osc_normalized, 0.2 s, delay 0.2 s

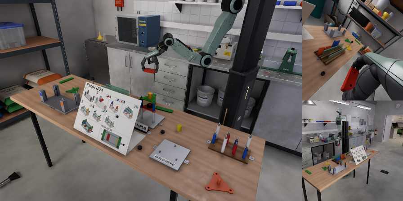R 373 484 227, 0 -1 -100, 88 47 0, 78, tips 20 8 149, 31 106 150, 8 105 150, -14 51 68. Base. Camera -652 1386 734, 65 -58 -49, -66 -75 2

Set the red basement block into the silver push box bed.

[0.000, 0.000, 0.000, 0.000, 0.000, 0.000, -0.10, 0.000, 0.000, 0.000, 0.000, 0.000, 0.000, 0.000, 0.000, 0.000, 0.000, 0.000, 0.000, 0.274, 0.005, 0.055]
